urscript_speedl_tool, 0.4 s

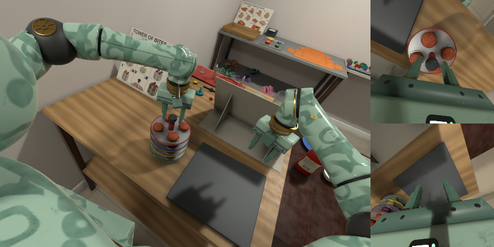R 323 430 337, 0 100 0, 64 0 -77, 52. L 23 418 444, 0 100 1, -98 -1 21, 48. Base. Camera 605, 11 70 71, 99 -16 0

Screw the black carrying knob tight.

speedl(in_tool([0.000, 0.000, 0.000, 0.00, 0.00, 0.00]), a=5) # right
rq_move(134) # right
speedl(in_tool([0.000, 0.000, 0.000, 0.01, 0.00, -0.32]), a=5) # left
rq_move(143) # left
set_base([0.000, 0.000, 0.000])
